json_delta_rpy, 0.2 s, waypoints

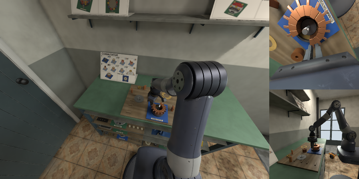R 470 124 80, 0 0 -100, -92 39 0, 11. Base. Camera 20 171 690, 68 15 -72, 22 -98 0

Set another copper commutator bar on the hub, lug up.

{"arm": {"position": {"x": 0.9, "y": 0.8, "z": 16.3}, "rotation": {"roll": 0.0, "pitch": 0.0, "yaw": -0.5}}}
